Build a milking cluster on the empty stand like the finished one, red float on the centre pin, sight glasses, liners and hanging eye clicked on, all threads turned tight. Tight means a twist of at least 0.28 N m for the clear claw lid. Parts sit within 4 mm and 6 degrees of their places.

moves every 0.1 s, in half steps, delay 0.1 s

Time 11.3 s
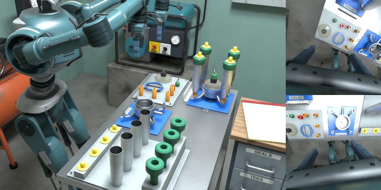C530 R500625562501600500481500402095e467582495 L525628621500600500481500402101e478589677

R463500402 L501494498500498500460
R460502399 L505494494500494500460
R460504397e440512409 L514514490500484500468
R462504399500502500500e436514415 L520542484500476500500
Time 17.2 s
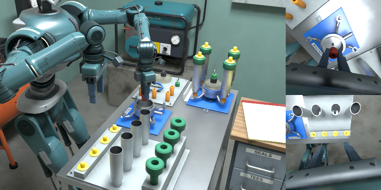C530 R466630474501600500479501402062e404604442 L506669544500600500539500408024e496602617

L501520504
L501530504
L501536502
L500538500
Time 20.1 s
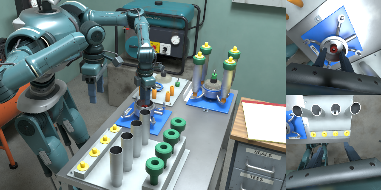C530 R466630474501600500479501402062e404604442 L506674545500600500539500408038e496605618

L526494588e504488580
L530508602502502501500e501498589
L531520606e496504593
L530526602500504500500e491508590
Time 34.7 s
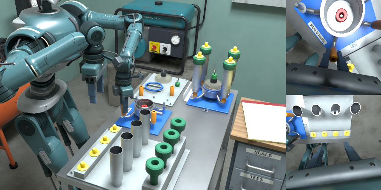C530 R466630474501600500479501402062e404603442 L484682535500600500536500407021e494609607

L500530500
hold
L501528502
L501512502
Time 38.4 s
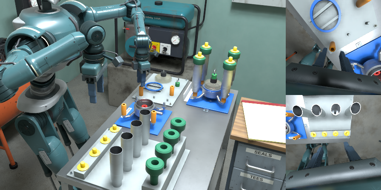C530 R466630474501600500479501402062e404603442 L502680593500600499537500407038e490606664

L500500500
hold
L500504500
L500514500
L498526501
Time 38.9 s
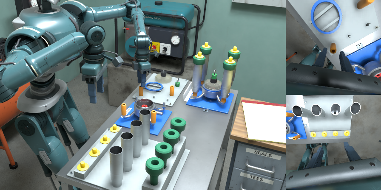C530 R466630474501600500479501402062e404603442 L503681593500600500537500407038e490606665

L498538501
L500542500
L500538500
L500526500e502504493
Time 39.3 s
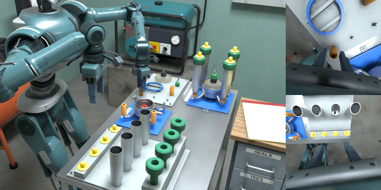C530 R466630474501600500479501402062e404603442 L502688593500600500537500407038e490610664

L500514500e503502495
hold
hold
hold
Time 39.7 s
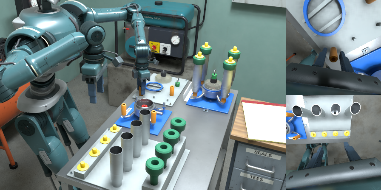C530 R466630474501600500479501402062e404603442 L502691593500600500537500407038e491611663

L500500500500500500462
hold
hold
hold
hold
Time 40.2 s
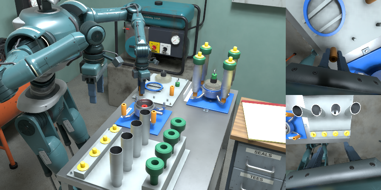C530 R466630474501600500479501402062e404603442 L502691593500600500537500407021e491611663

hold
L500494500
L500478500
L501460498
L504446493
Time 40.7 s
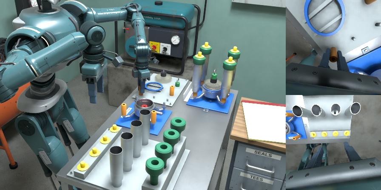C530 R466630474501600500479501402062e404603442 L502689593500600500537500407021e491610663

L515442479
L530446454
L546456430e524478433
L555470415500498500500e527484413
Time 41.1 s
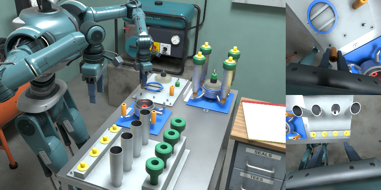C530 R466630474501600500479501402062e404603442 L504679591500600500537500407021e492606660

L557478410
L559486408
L559492410
L558496412
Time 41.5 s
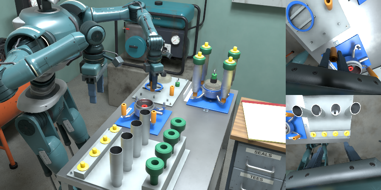C530 R466630474501600500479500402062e404603442 L517673571499600501538501407021e497604641

L551500423
L536504446
L522508467
hold
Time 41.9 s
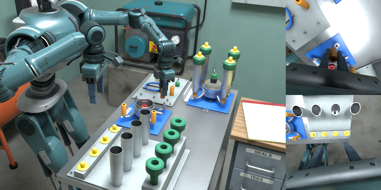C530 R466630474501600500479501402062e404603442 L527672555499600500538501407021e497607622

L503502497
hold
hold
L500508500
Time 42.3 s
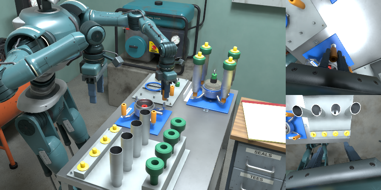C530 R466630474501600500479501402062e404603442 L529673553500600500538500407021e497608620

L500518500
L501524502
L500526500499500498500
L500528500e501508498
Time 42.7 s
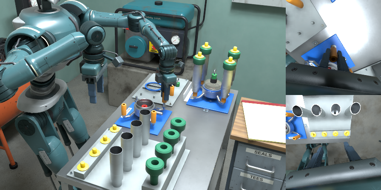C530 R466630474501600500479501402062e404603442 L529677553500600500538500407021e497610620

L500528500e501506496
L500526500
L500524500502500499500
L501524502
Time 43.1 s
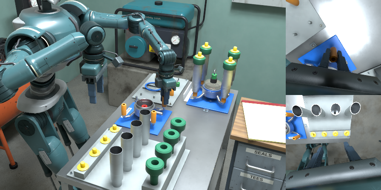C530 R466630474501600500479501402062e404603442 L528682553500600500538500407021e497611619

L501530502
L501530502
L501528502
L501514502
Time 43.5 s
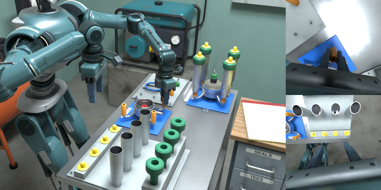C530 R466630474501600500479501402062e404603442 L528682553501600500538500408021e497612619

L501500502
L501496502
hold
hold
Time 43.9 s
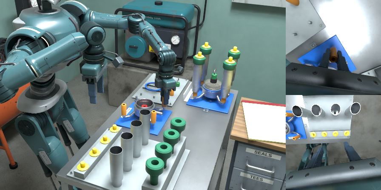C530 R466630474501600500479501402062e404603442 L528682553501600500538500408021e497612619

hold
hold
L500500500500500500500
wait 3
L500500500500500500517
hold
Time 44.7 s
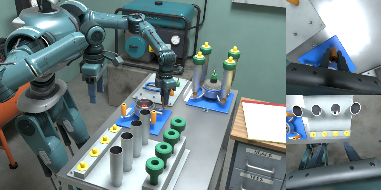C530 R466630474501600500479501402062e404603442 L528682553501600500538500408021e497612619

hold
hold
L500494500
L501478502
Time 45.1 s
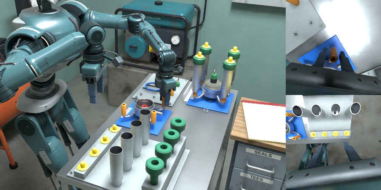C530 R466630474501600500479501402062e404603442 L529682553501600500538500408038e497612619

L501458504
L502442508
L506440519
L513454544
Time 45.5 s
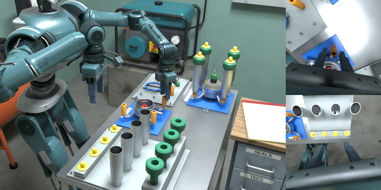C530 R466630474501600500479501402062e404603442 L529673554501600500538500408038e497608621

L520478569e503482560
L526500590e501490575
L528516598501498502500
L529528600
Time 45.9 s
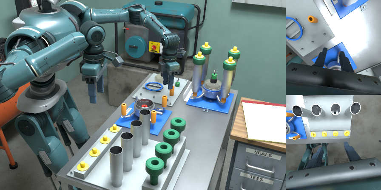C530 R466630474501600500479501402062e404603442 L533669569501600500538500408038e497604632

L528536598
L527538594
L523538581e490514551
L517532558500500500500
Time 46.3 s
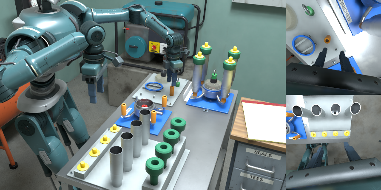C530 R466630474501600500479501402062e404603442 L539675587500600500539500408038e496608647

L509522533
hold
hold
hold
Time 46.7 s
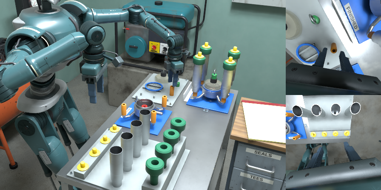C530 R466630474501600500479501402062e404603442 L541680595500600500539500408038e495610652

hold
L502512499
L502524499
L500538500
L500544500
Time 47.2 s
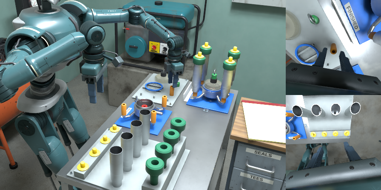C530 R466630474501600500479501402062e404603442 L541682595500600500539500408038e495611652

L500542500
L500530500
L500516500
L500506500
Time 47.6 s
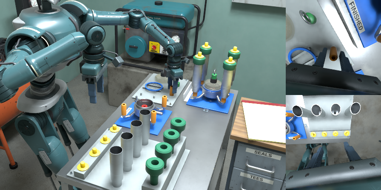C530 R466630474501600500479501402062e404603442 L541689595500600500539500408038e495615651

hold
hold
L500500500500500500462
hold
hold
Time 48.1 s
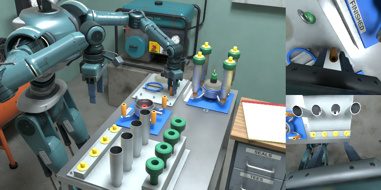C530 R466630474501600500479501402062e404603442 L541691595500600500539500408036e495616651

hold
hold
hold
L500490500
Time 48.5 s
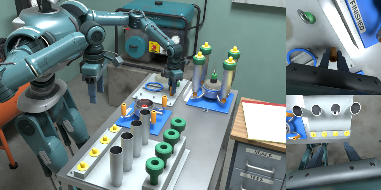C530 R466630474501600500479501402062e404603442 L541691595500600500539500408021e495616650

L500474500
L493450496500502500500e500468508
L482426487500508500500e498458509
L464416475500518500500e496452509
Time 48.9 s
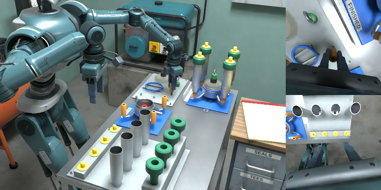C530 R466630474501600500479501402062e404603442 L540684594500600500538500407020e495613651

L446424464500528500500
L431444456501536502500
L427462450501538502500
L427478448501538502500
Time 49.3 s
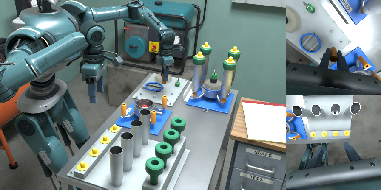C530 R466630474501600500479501402062e404603442 L528670587500600500518500402020e494604653

L425488451500538500500
L425496451500538500500
L425502449498538501500
L425512451501538502500e507498467
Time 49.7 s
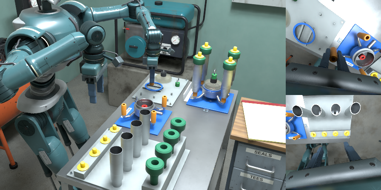C530 R466630474501600500479501402062e404603442 L513667576501600500490500400020e495602649

L428518452500536500500e507500460
L440522459500530500500e506504465
L458524471500522500500
L477520484501512502500
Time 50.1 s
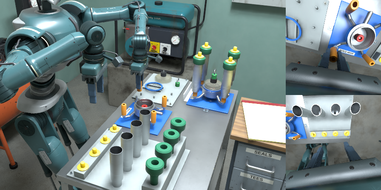C530 R466630474501600500479501402062e404603442 L499671568501600500467500406020e496603642

hold
L500502500498500501500
hold
hold
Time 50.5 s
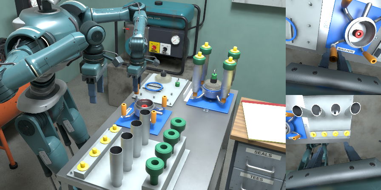C530 R466630474501600500479501402062e404603442 L497673566500600500464500407020e497604640

L500508500
L500516500
L498524501
L498528501
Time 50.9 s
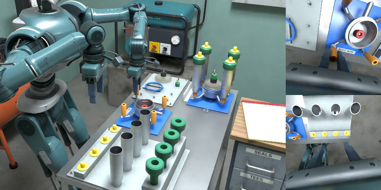C530 R466630474501600500479501402062e404603442 L497675566500600500464500407020e497605640

L500528500499500498500
L502528499
L500526500
L500524500
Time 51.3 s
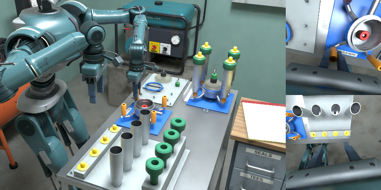C530 R466630474501600500479501402062e404603442 L497681566501600499464500407020e497608639

L500524500
L500530500
L501530502
L499528502
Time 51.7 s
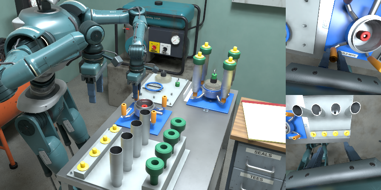C530 R466630474501600500479501402062e404603442 L497682566502600499464500407021e497609639

L499514502
L499500502
L499496502
hold
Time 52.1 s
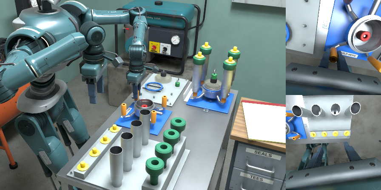C530 R466630474501600500479501402062e404604442 L497682566502600499465500407020e497609639

hold
hold
hold
L500494500501502502540
L500494500501502502540
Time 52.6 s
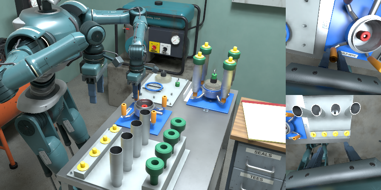C530 R466630474501600500479501402062e404603442 L497682566502600499465500406020e497609640

L500494500501502502540
L499494502501500502540
L501480502500500500540e499486504
L504464507500500500540e498476507
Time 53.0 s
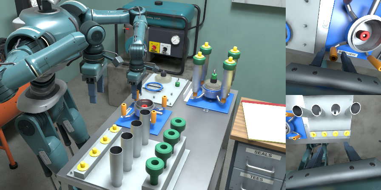C530 R466630474501600500479501402062e404603442 L497681566501600500464500407047e497609640

L514448525500498500540e494468529
L522444548500494500540e488466553
L534454573500490500500
L543478592501488502500
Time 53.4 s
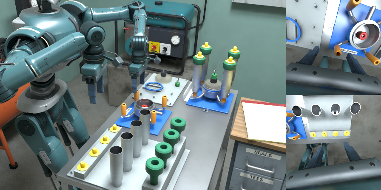C530 R466630474501600500479501402062e404603442 L500671571501600499466500406088e496603645

L548502601501488502500
L550520600500488500500
L547536597502488499500
L544548594502488501500e472520556
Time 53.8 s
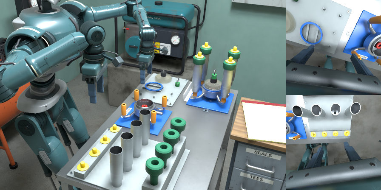C530 R466630474501600500479501402062e404603442 L509670591500600499474499404110e490603663

L539562584502490501500e475522549
L533570570500492500500e481528535
L522564546500494500500
L511548522
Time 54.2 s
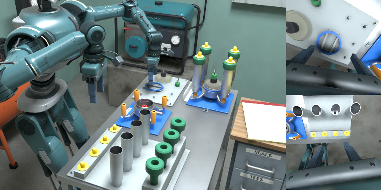C530 R466630474501600500479501402062e403602442 L517682608499600500481499402110e485608673

L504524505
hold
L500500500
hold
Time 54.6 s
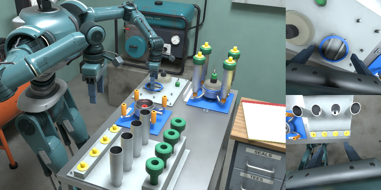C530 R466630474501600500479501402062e403603442 L519688611499600500482500402110e485612674

Re504510501 L500500500
L499508498
L499516498
L501520498
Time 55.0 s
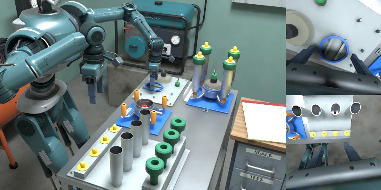C530 R466630474501600500479501402062e404604442 L519689611499600500482500402110e485613674

L500522500
L500514500
hold
hold
